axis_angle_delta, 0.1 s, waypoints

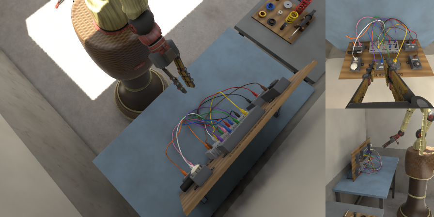R 476 75 354, 74 16 -66, -22 98 0, 24. Base. Camera 679 -134 1046, -25 12 -96, 55 83 -4

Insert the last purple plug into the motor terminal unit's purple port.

position: -0.2 -0.1 0.1; rotation: 0.14 -0.88 0.46 0.6
base: 0.0 0.0 0.0
